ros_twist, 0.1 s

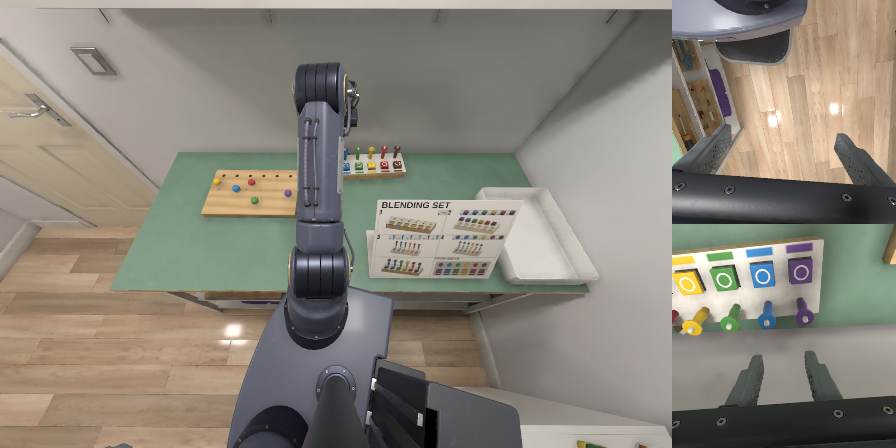R 169 -814 991, 11 -34 -93, 95 31 0, 43. L 278 208 1109, 0 0 -100, 0 100 0, 110. Base. Head -75 60. Camera -12 -67 1588, 13 -48 -87, -97 -26 0

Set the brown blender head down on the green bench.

right_twist: {linear: {x: 0.085, y: 0.066, z: -0.155}, angular: {x: -0.31, y: -0.08, z: 0.04}}
right_gripper: {position: 0.043}
left_twist: {linear: {x: 0.000, y: 0.000, z: 0.000}, angular: {x: 0.00, y: 0.00, z: 0.00}}
left_gripper: {position: 0.110}
cmd_vel: {linear: {x: 0.000, y: 0.000}, angular: {z: 0.00}}
head: {pan: 0.00, tilt: 0.00}
